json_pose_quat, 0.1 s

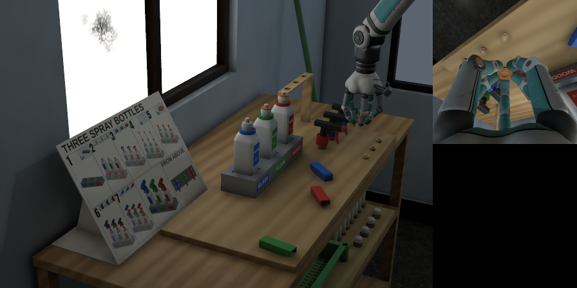R 480 -257 131, 1 -1 -100, 100 10 1, 22, tips 0 -19 146, 18 -6 146, 11 15 146, -11 16 146, -18 -6 146. Base. Camera -51 1645 882, 43 -81 -40, -88 -47 1
{"arm": {"position": [0.480, -0.257, 0.131], "rotation": [0.008, 0.672, 0.740, 0.001], "gripper": 0.022, "thumb": [0.000, -0.019, 0.146], "index": [0.018, -0.006, 0.146], "middle": [0.011, 0.015, 0.146], "ring": [-0.011, 0.016, 0.146], "little": [-0.018, -0.006, 0.146]}, "base": [0.000, 0.000, 0.000]}

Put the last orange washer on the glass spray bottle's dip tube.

{"arm": {"position": [0.508, -0.202, 0.154], "rotation": [0.003, 0.626, 0.780, 0.001], "gripper": 0.007, "thumb": [0.000, -0.016, 0.144], "index": [0.012, -0.003, 0.143], "middle": [0.008, 0.011, 0.143], "ring": [-0.007, 0.009, 0.142], "little": [-0.012, -0.004, 0.143]}}
